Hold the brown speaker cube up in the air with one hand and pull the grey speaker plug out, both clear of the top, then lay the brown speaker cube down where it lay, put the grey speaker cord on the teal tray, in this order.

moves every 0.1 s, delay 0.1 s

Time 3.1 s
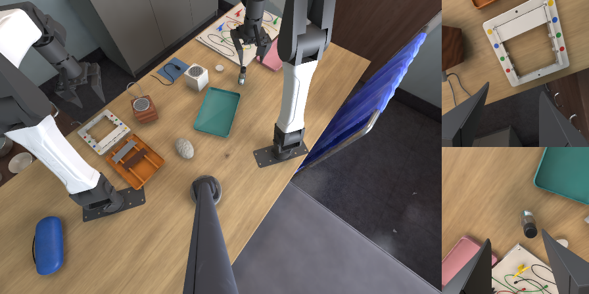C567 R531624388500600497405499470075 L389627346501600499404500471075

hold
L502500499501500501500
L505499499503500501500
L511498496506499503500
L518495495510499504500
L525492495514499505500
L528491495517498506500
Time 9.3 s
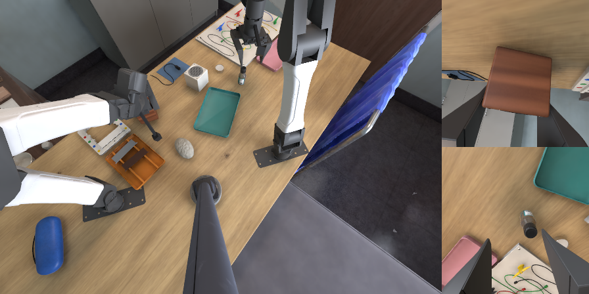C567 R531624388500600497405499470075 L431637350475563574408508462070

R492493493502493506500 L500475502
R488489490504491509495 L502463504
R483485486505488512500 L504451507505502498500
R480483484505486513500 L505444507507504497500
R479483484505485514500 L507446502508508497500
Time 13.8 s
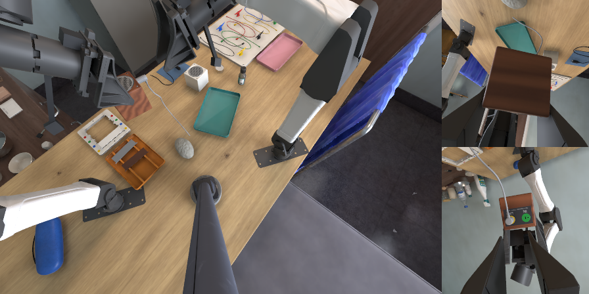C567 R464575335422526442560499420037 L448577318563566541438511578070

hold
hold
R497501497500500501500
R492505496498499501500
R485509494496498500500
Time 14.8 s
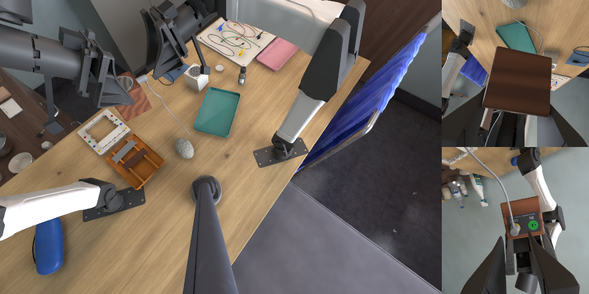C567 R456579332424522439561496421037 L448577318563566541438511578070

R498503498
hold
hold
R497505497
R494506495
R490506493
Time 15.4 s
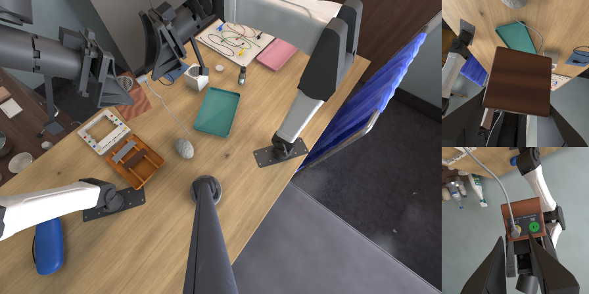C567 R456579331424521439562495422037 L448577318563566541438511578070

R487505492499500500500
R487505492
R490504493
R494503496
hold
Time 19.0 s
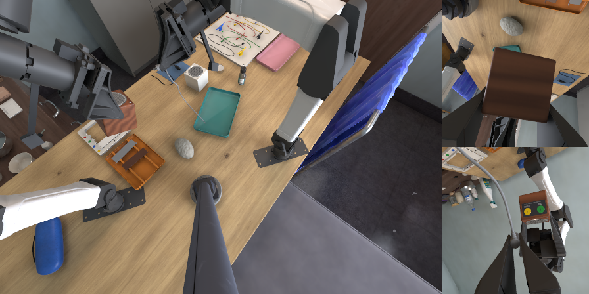C567 R461581339420524445555492417013 L442579309552578535431514571070

hold
hold
hold
hold
hold
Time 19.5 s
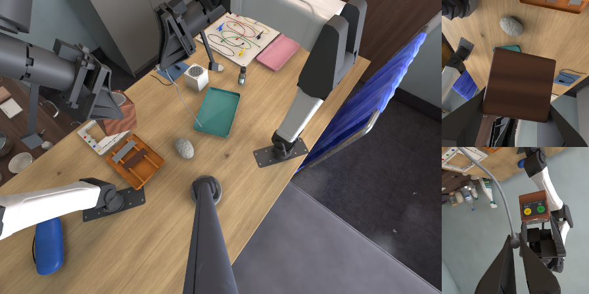C567 R461581339420524445555492417013 L442580309552578535431514571070

hold
hold
hold
hold
hold
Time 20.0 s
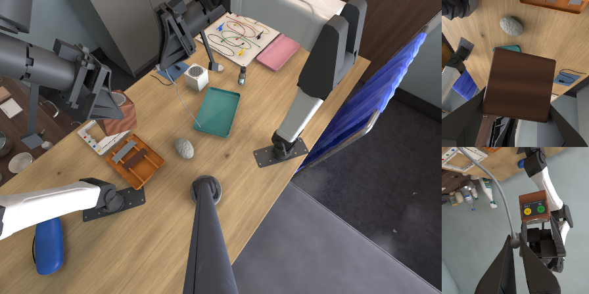C567 R461580339420524445555492417013 L442580309552578535431514571070

hold
hold
hold
hold
hold
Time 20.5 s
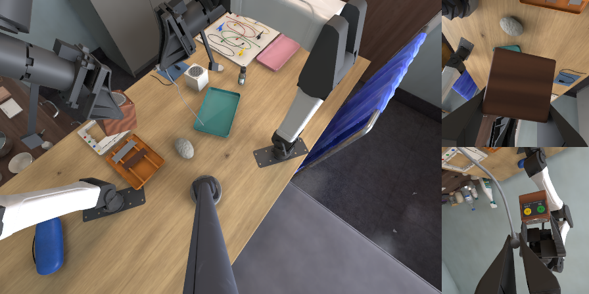C567 R461580339420524445555492417013 L442580309552578535431514571070

hold
hold
hold
R503497502501501500500 L502498505503499498500
R507494504502502499500 L501501508504496498500
R513491508504505499500 L500505514506492498500
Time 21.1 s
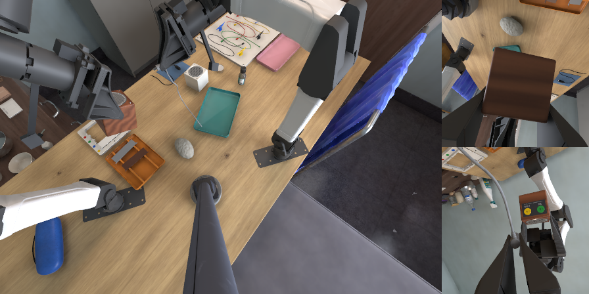C567 R461580340420524445555491417013 L442580309552578536431514571070

R518488510505506498500 L500507518508489497500
R524486513506509497500 L499511522509485497500
R529486514507510496500 L497513524510483497500
R533490514508511496500 L497514526510482498500
R534495514508511495500 L498513527511481497500
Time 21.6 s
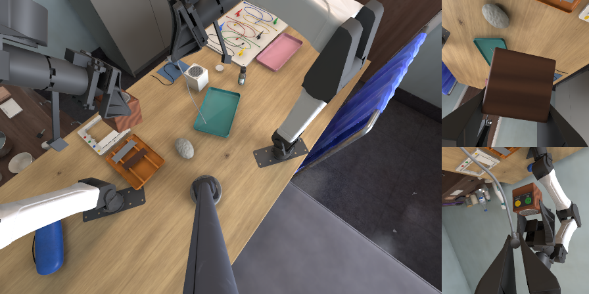C567 R470577345416532456544493411013 L441587317543575550418510556070

R530498512507510496500 L498512526511481497500
R525501510505509496500 L497511525512482497500
R518502507504506496500 L497510525512482497500
R512501506502504497500 L497510526512482497500
R507500504 L498512528512481497500
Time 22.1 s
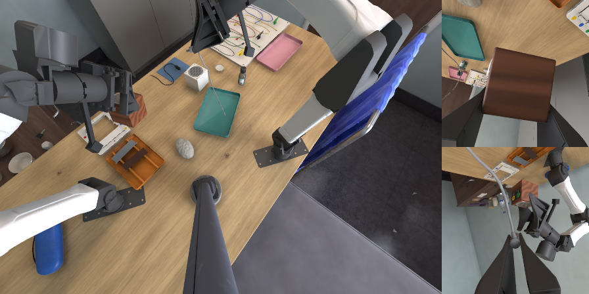C567 R483577350413541472530500405013 L437598326523569568404504528070

L498513529511481498500
R502497501502501500500 L497511530511481498500
L496509531512481498500
L496509530512481498500
R501497501 L497510529512481498500
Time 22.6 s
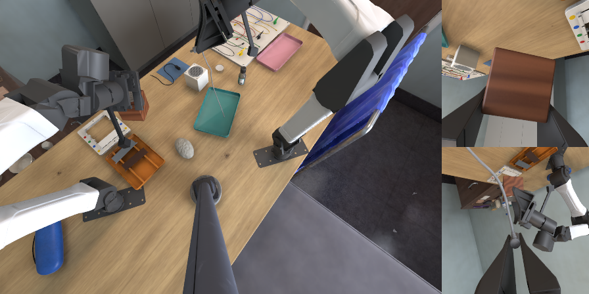C567 R484577351414543474529499404013 L434609337499562579400502497070

L497511528512481498500
L497512526512482498500
L498513523512484498500
L500515519511486499500
L500518515509490499500
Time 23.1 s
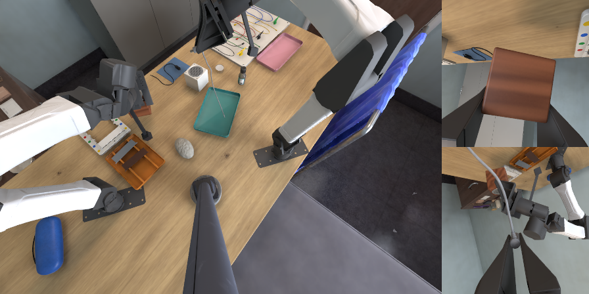C567 R484577351413543474529499404013 L432618346478554581404503471070

L499520511507494498500
L498519508506496498500
L500515507
L500511507
L499507507
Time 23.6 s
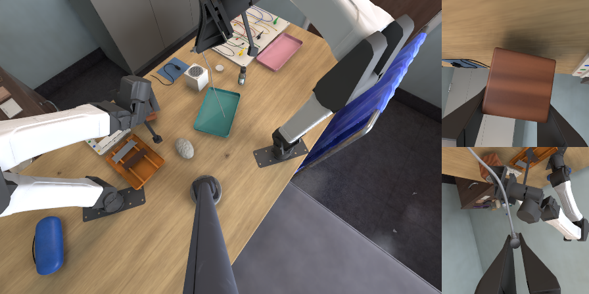C567 R484577351413543474529499404013 L431632348469551581408505462070

L500504507
L500504506
L498505504
L497505502
L498505500
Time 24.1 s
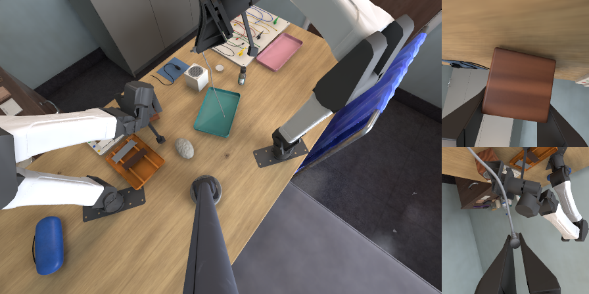C567 R484577351413543474529499404013 L432636350469547583408509461070

hold
hold
L497505498499499502510
L497505498
hold
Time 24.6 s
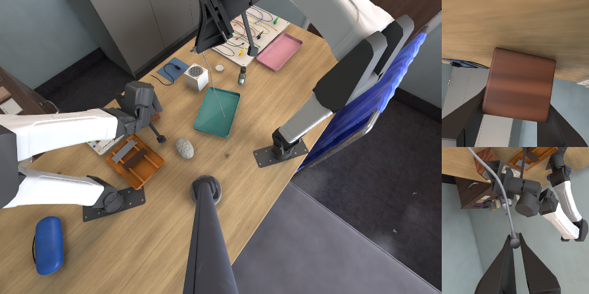C567 R484577351413543474529499404013 L432636350469547583408509461075

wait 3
L498496500500500501500
R501498501 L498487501501500500500
R500503500502500499500 L499478502
R498509500503499498500 L500469504
R498520499503498496500 L500461504
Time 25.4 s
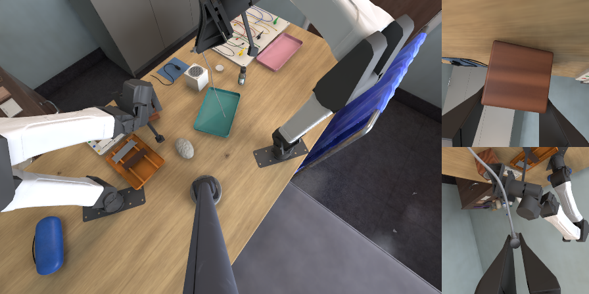C567 R484578351414544474529500404013 L431633350469547583408508461075

R498529498504497494500 L499457500
R497537497504497492500 L497457495
R496541497505497491500 L496459489
R496545496505496490500 L495461484501499500500
R497547496504496489500 L495462481
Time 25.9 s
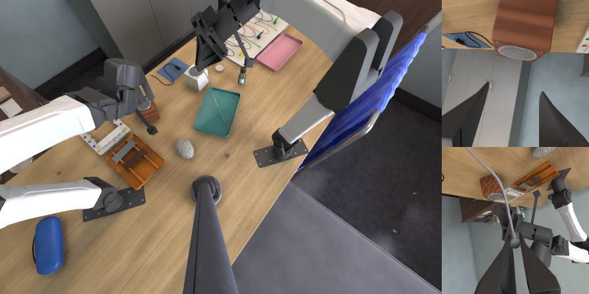C567 R483592350420553472533500406013 L431616349469547583408509461075

R498547495504496489500 L497470483
R500549493505496488500 L497479487
R502548491506495487500 L498488492
R504547491506495487500
R504546492506496487500
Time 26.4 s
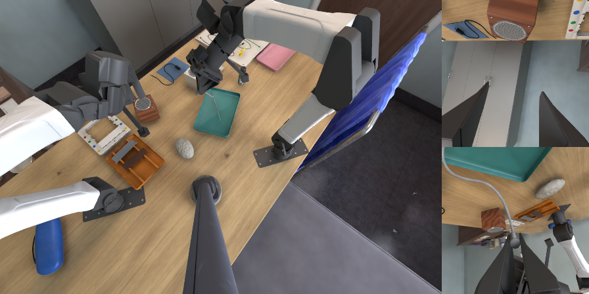C567 R482615346435571472540501408013 L429606342469546583408508461075

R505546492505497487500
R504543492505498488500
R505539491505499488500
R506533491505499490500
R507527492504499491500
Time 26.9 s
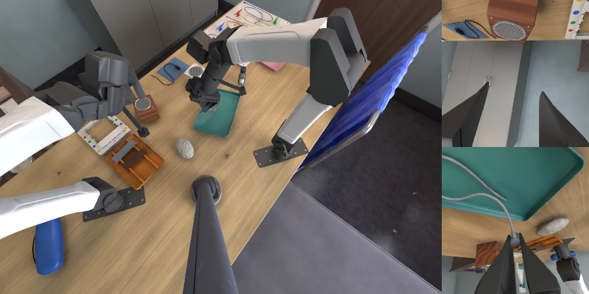C567 R484635342452584476544500410013 L429606342469546583408508461075

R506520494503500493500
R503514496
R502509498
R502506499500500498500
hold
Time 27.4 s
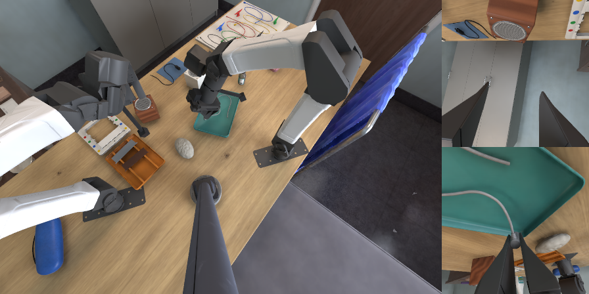C567 R486641340457588479545500411013 L429606342469546583408508461075

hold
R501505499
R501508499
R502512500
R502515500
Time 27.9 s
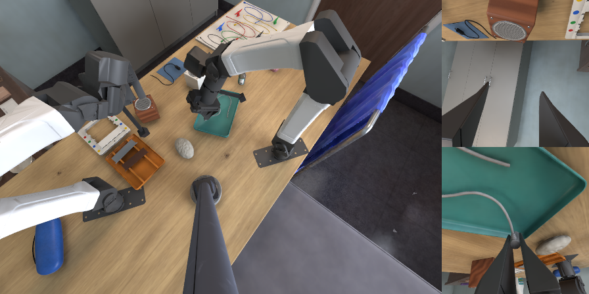C567 R486642340458588479545500411013 L429606342469546583408508461075

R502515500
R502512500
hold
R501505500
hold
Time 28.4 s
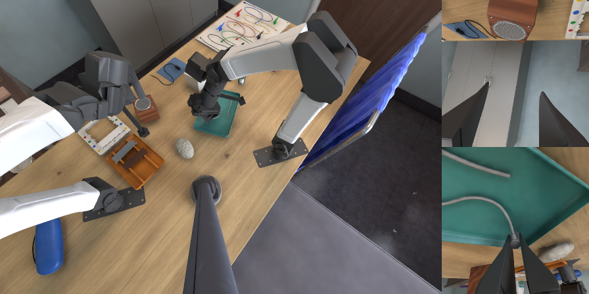C567 R486646340458588479545500411013 L429606342469546583408508461075

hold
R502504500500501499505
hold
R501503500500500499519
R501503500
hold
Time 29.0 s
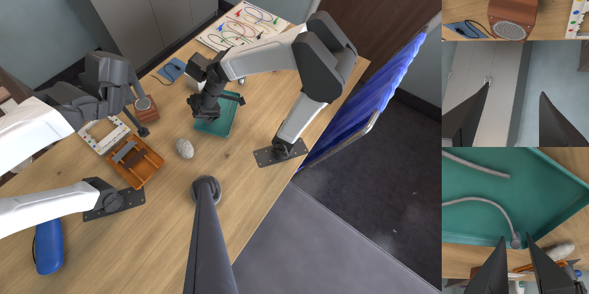C567 R486646340458588479544500410032 L429606342469546583408508461075

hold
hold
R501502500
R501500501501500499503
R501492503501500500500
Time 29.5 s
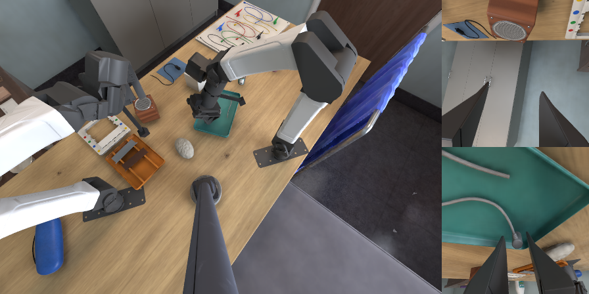C567 R486646340458588479545500410032 L429606342469546583408508461075

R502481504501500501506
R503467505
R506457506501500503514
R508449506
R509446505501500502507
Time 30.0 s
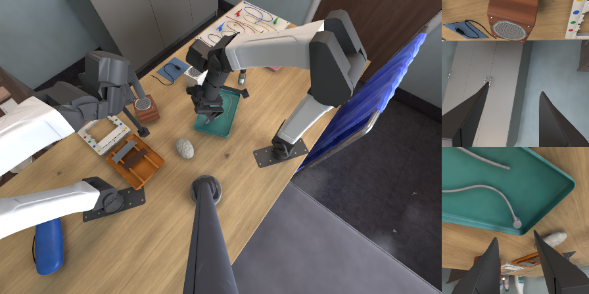C567 R488637341458588480544500410053 L429606342469546583408508461075

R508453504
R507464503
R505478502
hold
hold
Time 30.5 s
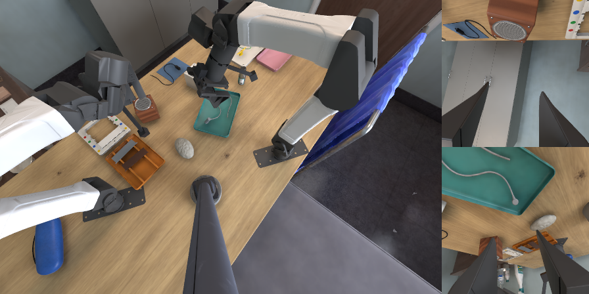C567 R492619343458588480544501410060 L429606342469546583408508461075

hold
hold
hold
hold
hold
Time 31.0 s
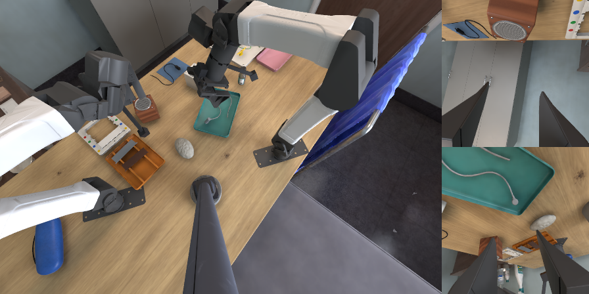C567 R492619343458588480544501410060 L429606342469546583408508461075

hold
hold
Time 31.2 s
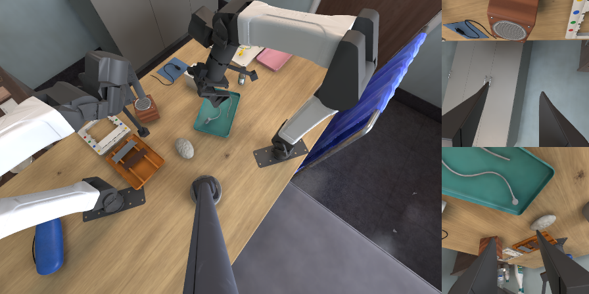C567 R492619343458588480544501410060 L429606342469546583408508461075

hold
hold
hold
hold
hold
hold
hold
hold
hold
hold
hold
hold
hold
hold
hold
hold
hold
hold
hold
hold
hold
hold
hold
hold
hold
hold
hold
hold
hold
hold
hold
hold
hold
hold
hold
hold
hold
hold
hold
hold
hold
hold
hold
hold
hold
hold
hold
hold
hold
hold
hold
hold
hold
L500495500
hold
hold
hold
hold
hold
hold
hold
hold
hold
hold
hold
hold
hold
hold
hold
hold
hold
hold
hold
hold
hold
hold
R499496500
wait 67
done
